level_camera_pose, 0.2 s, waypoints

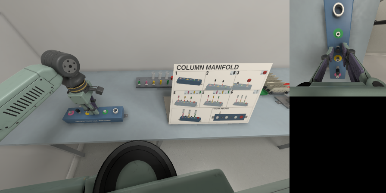R -250 403 263, 0 100 0, 4 0 -100, 24. Base. Head -10 50. Camera 485, 0 76 65, 100 0 0
R438601316500600500504500400024 B500500500 E500500

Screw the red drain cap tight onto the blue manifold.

R438598316500600500504500400024
